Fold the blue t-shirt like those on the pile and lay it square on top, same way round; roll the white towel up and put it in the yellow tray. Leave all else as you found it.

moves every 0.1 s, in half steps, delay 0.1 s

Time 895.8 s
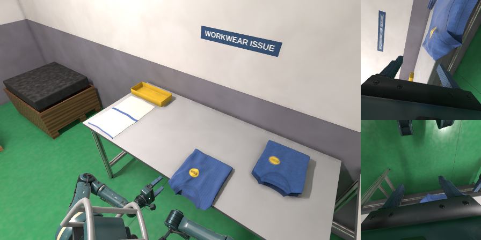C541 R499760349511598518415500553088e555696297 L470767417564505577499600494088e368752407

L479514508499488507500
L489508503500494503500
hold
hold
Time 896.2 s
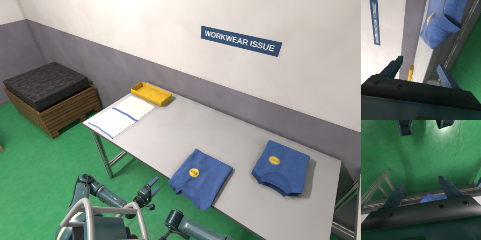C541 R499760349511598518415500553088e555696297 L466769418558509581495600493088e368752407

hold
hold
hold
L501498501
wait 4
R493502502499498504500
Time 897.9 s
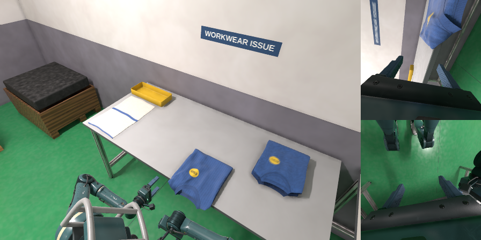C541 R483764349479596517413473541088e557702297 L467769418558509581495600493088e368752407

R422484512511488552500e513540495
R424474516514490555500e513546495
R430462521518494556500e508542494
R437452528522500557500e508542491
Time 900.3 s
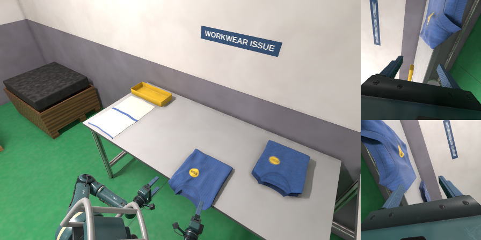C541 R525759378537497593508401494088e559751276 L467769419558509581495600493088e368752407

R540538467484524496500
R530530471486520497500
R521520478490514499500
R511512486494508497500
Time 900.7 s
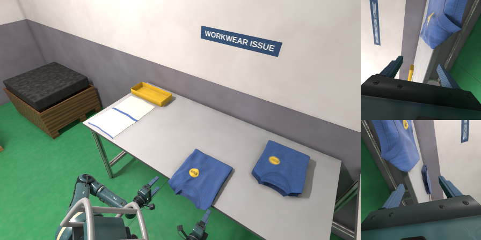C541 R535768371555508583505400506088e558753273 L467769419558509581495600493088e368752407

hold
R500502500500502500500
hold
hold
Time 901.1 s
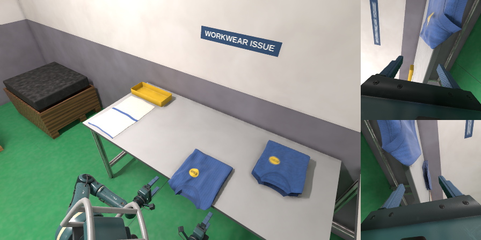C541 R536769369558508581505400507088e558754273 L467769419558509581495600493088e368752407

R493510510 L513510495501500501503
R488520519501500499503 L528520491503500500500
R486524523 L532526489501500499495
R485522524501500499497 L532526489501500499494
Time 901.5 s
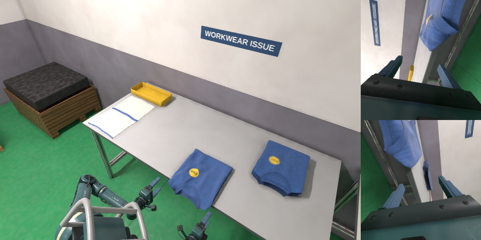C541 R534771371558508581504400506089e557756276 L470771418558508581495600494091e371755407

R484522523 L532524489504500498500
R484524523503500500500 L532524489
R484524523504500498500 L531524488501500499500
R485524522 L532524489501500499500
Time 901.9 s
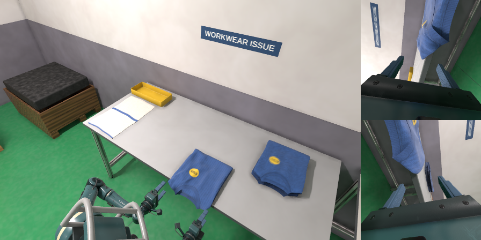C541 R531776377558506581504400505086e554761282 L477777415558506581496600496085e379761406

R486524523501498499500 L532524489501500499500
R485522522501498499503 L529522489501500499503
R490514513 L517514494
R496504504500500500495 L506504497500500500496
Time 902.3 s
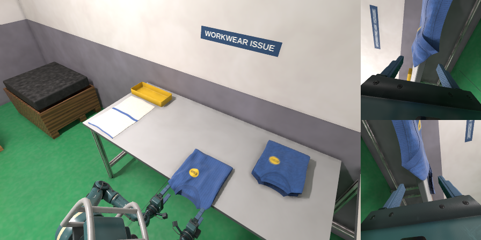C541 R528782382558504582502400503089e551765286 L484782413558504582498600497089e387766404

R500500500
hold
hold
hold
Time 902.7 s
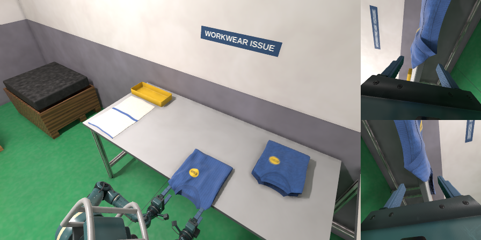C541 R527782382558504582502400503084e550765287 L484782413558504582498600497085e388766404

R509498511503500497500 L509500511504500498497
R516496521506500497495 L517500522507500496494
R520496525507500496500 L522498524507500496500
R519496524507500496497 L520498522507502496500
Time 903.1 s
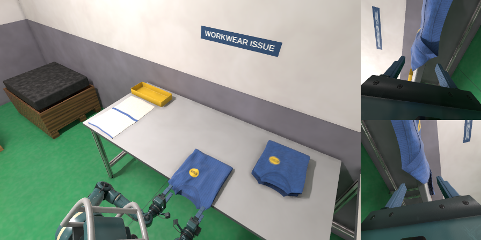C541 R529782385558501582501400500079e550765288 L487782416557500582500600500079e389766404

R519496524507500496500 L519500524504502496500
R517496522504500496500 L517500522504500496500e514494505
R515498517503500497500 L515498517
R510498513 L509498511503500500503
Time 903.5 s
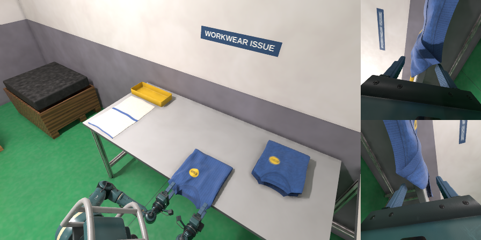C541 R533781390558495582497400496077e550765290 L491782420558495581503600504079e391766404

R507496510501500499500 L507498510501500499500
R507496510501500499500 L507498510501500499497
R507498510 L507498510
R507498510501500499500e502492510 L507498510501500499500
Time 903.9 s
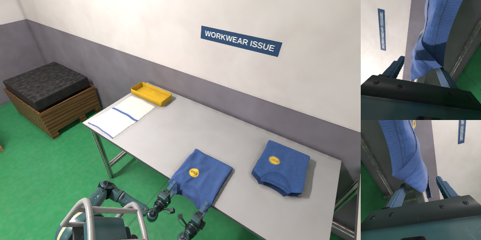C541 R535780393558494581496400495077e550765291 L493781423558494581503600505082e393765405

L504500507
R500500503
hold
hold
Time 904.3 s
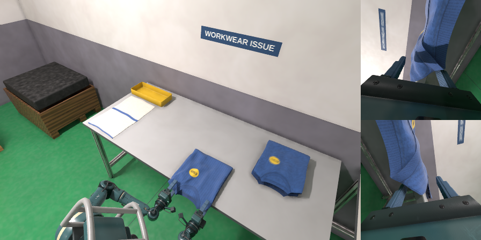C541 R536780394558493581496400495077e550764292 L493781424558493581504600506076e393765405

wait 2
R506502508497500503500 L506504508497500503500
R512504517493500507500 L513506515492500506500
R515502522492500506500 L517506519492500506500
R513502521492500506500 L516506521492500506500
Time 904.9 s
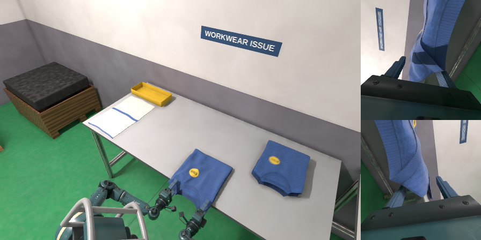C541 R537781395558497582498400497077e550763293 L495782425558496582502600503076e394765405

R513504521490500507500 L515506519492500506500
R512506520492500506500 L513506518492500506500
R507510513494500503500 L509510511493500504500
R502514504 L502514504497500503500
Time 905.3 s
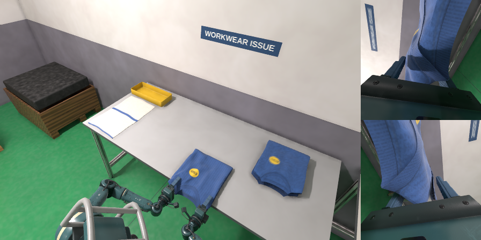C541 R540781400558505581503400504077e551762295 L498784430558504582498600497076e396763406

R500516500499500501500 L500516500
R499516499 L500516500
R499516499 L500516500499500501500
R499516499 L499516499
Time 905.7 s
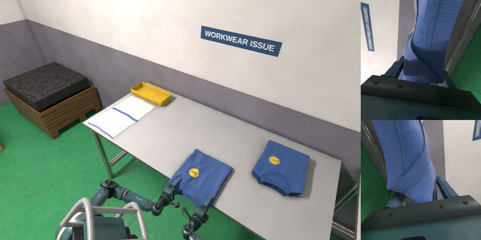C541 R540784400558506581504400505077e550763295 L498787430558506581496600496076e396764405

R500516500499500501500 L499516499
R500516500 L500516497e503500500
R497510494 L497514494
R494506492 L493512490
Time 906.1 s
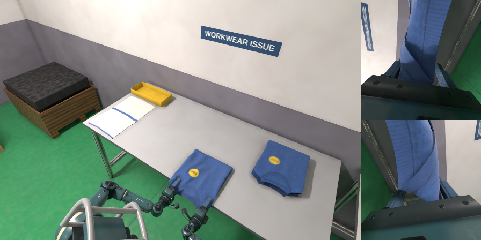C541 R540788400558507581504400505077e549764295 L498789430558506582497600496077e397765405

R493504490 L490512487
R493502487 L490512487497500503500
R493502487 L491510486
R493504490e504496498 L493510487
